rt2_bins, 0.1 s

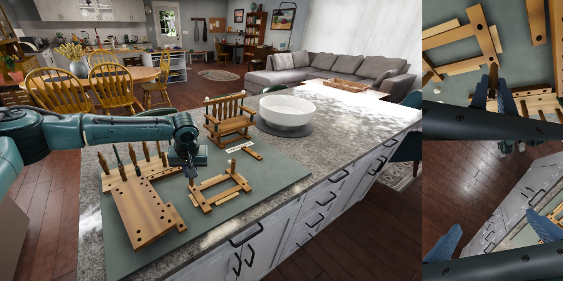R 338 -333 407, 0 0 -100, 0 100 0, 110. L 541 158 103, 26 5 -97, -18 98 0, 16. Base. Head 10 33. Camera 118 15 516, 83 15 -54, 17 -98 0

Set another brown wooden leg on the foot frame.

0 128 128 128 128 128 128 0 128 127 128 128 128 128 255 128 128 128 128 128
